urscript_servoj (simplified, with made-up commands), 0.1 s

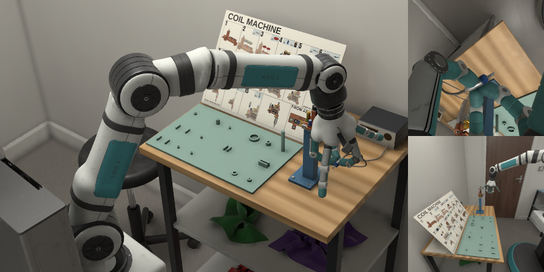R joints 25 18 89 -3 64 -114, 584 -261 176, 12 -12 -99, 0 99 -12, 7, tips 0 -11 131, 111 -36 130, 6 10 132, -6 10 132, -112 -37 130. Torso joints 519. Base. Camera -444 -944 1162, 54 60 -59, 71 -70 -6
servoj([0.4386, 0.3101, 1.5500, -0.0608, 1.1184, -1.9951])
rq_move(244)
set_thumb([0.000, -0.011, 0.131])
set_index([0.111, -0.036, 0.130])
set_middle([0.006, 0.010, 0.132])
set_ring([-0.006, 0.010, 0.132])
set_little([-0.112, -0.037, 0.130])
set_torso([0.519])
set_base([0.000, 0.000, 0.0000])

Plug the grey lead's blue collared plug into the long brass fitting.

servoj([0.3634, 0.2514, 1.5307, -0.1990, 1.1299, -1.7769])
rq_move(255)
set_thumb([0.000, 0.000, 0.122])
set_index([0.112, -0.036, 0.129])
set_middle([0.001, 0.002, 0.126])
set_ring([-0.002, 0.002, 0.126])
set_little([-0.113, -0.037, 0.128])
set_base([0.000, 0.000, 0.0001])
